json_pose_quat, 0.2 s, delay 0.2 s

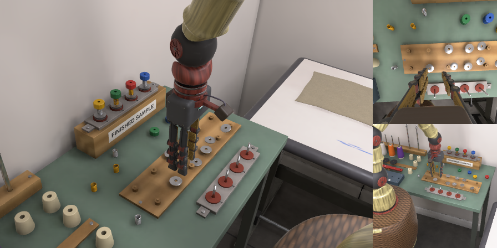R 449 -151 84, -1 -1 -100, 3 -100 1, 40. Camera 147 349 623, 42 -68 -60, -82 -57 7
{"arm": {"position": [0.449, -0.151, 0.084], "rotation": [0.005, 1.000, 0.014, -0.003], "gripper": 0.040}}

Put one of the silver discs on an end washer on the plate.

{"arm": {"position": [0.456, -0.133, 0.066], "rotation": [-0.001, 1.000, 0.014, -0.001]}}
